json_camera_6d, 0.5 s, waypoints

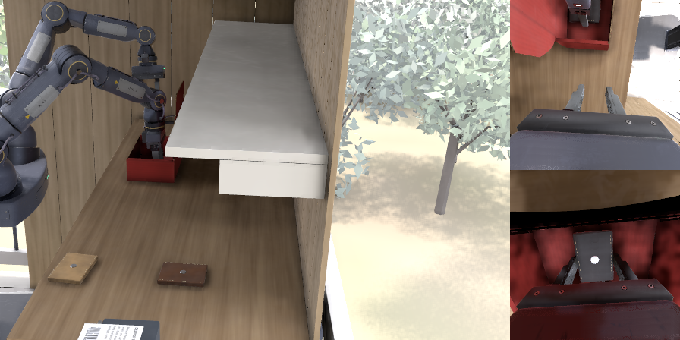R -323 -23 2171, 3 93 37, -1 37 -93, 67. L -375 -253 2318, 5 99 15, -100 5 3, 40. Base. Camera 836, 5 -92 -38
{"right": {"position": [-0.323, -0.023, 2.171], "rotation": [0.999, -0.024, -0.023, -0.012, 0.373, -0.928], "gripper": 0.067}, "left": {"position": [-0.375, -0.253, 2.318], "rotation": [-0.026, 0.147, -0.989, -0.998, 0.046, 0.033], "gripper": 0.040}, "base": [0.000, 0.000, 0.000]}

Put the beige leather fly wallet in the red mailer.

{"right": {"position": [-0.324, -0.022, 2.171], "rotation": [0.999, -0.024, -0.024, -0.013, 0.373, -0.928], "gripper": 0.084}, "left": {"position": [-0.375, -0.253, 2.318], "rotation": [-0.026, 0.148, -0.989, -0.998, 0.046, 0.033], "gripper": 0.040}, "base": [0.000, 0.000, 0.000]}
